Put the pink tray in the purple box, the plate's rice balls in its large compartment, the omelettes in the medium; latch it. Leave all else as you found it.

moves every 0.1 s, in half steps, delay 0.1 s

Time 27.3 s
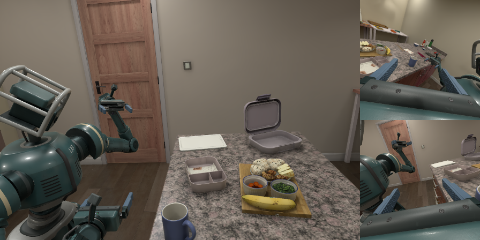C519 R439609403506508600600499494110e381656347 L425570502550507414415483449110e416637561

hold
R500496500 L500496500
R500484500e500484500 L500484500e500484500
R500468500e500466500 L500466500e500468500
R500452500e501454499 L500452500e499452501
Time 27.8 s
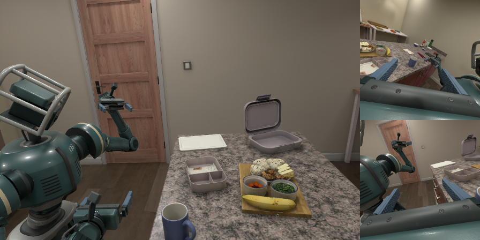C519 R439605403506508600600499494110e381653347 L425566502550507414415483449110e416633561

R500448500e504452498 L500448500e500446506
R500450500e504454498 L500450500e500448506
R500456500e500458500 L500456500e500456500
R500458500e499458501 L500458500e500460497
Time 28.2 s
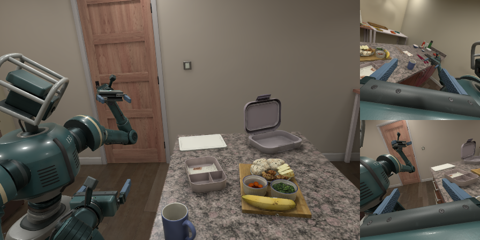C519 R439595403506508600600499494110e382643347 L425556502550507414415483449110e416623562

R500458500e499456501 L500458500e500460497
R500456500e500456500 L500456500e500456500
R500460500e497458500 L500462500e500462497
R500474500e493466502 L500474500e502476491
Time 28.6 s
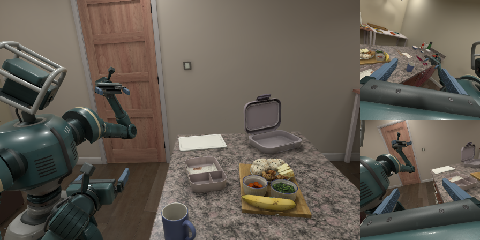C519 R439586403506508600600499494110e381634347 L425547502550507414415483449110e416614562

R500490500
hold
hold
hold
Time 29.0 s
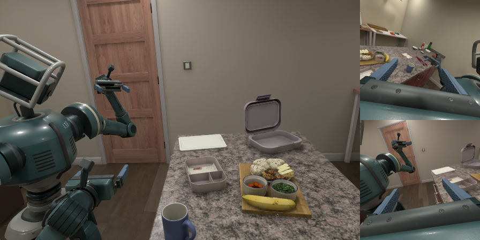C519 R439585403506508600600499494110e380632347 L425546502550507414415483449110e416613561

hold
L510508504503498503500
L522522509506494503500
L539542516512490505500
L554558521517486508500
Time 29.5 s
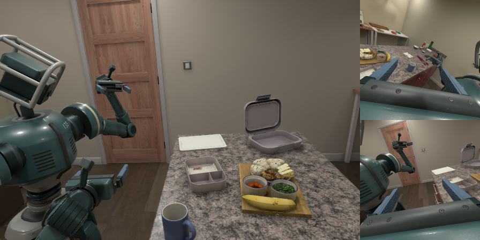C519 R439585403506508600600499494110e381632347 L428549504552510415417484447110e416616559

L568570526520482510500
L575578527522480512460e464542486
L581584527523478513460e436538496
L581586527525478514460e438530501
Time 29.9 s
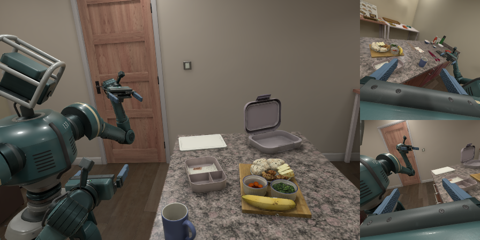C519 R439585403506508600600499494110e381632347 L442564508561526425425486435102e408625556

L579584525525478514460e455520497
L579582523522478514460
L579584520521478516460
L576586517521478516461
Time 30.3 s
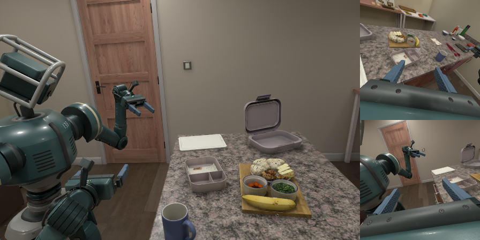C519 R439585403506508600600499494110e381632347 L458581513568544440437491423066e400628555

L573588517518478516500
L570588517518480516500
L569590516518480516500
L567590515515480516500
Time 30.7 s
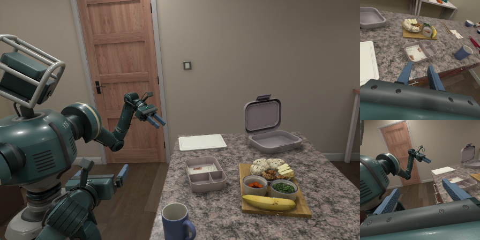C519 R439585403506508600600499494110e380632347 L473600516569559457450495414032e396628556

L560584514514482515500
L552572511512486513500
L537552509509488508500
L526534507506492505500
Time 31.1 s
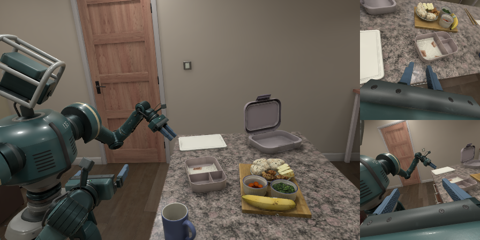C519 R439585403506508600600499494110e381632347 L485616518566569470460499408032e397626558

L513516504503496503500
hold
hold
hold
